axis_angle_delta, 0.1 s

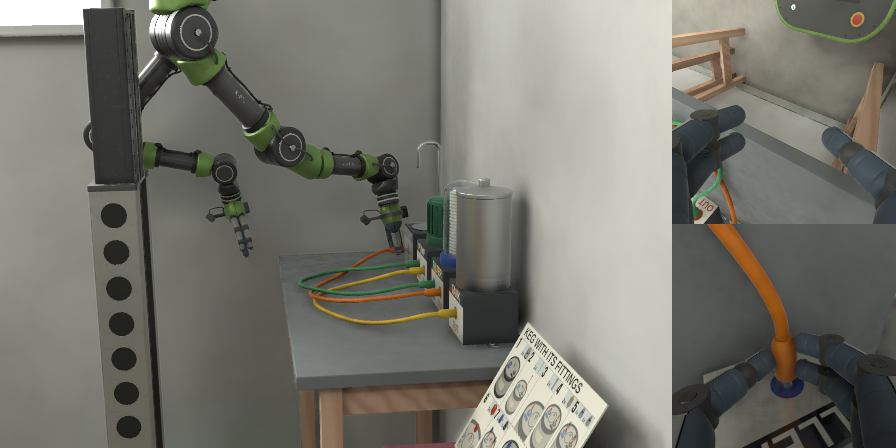R 615 125 918, 19 41 -89, -4 91 41, 11, tips 0 -14 144, 12 15 146, -12 14 146. L 191 190 916, 24 -44 -86, -4 88 -46, 59, tips 0 38 145, 12 -37 147, -12 -38 146. Base. Camera 250 -2349 1519, 8 98 -21, 100 -8 -2

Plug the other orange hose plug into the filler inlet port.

right position: 0.4 0.0 0.1; rotation: 0.10 -0.45 -0.89 0.1; gripper: 0.0; thumb: 0.0 2.5 -1.3; index: 0.0 -2.5 -1.2; middle: 0.0 -2.4 -1.2
left position: 0.0 0.0 0.0; gripper: 5.9; thumb: 0.0 0.0 0.0; index: 0.0 0.0 0.0; middle: 0.0 0.0 0.0
base: 0.0 0.0 0.0
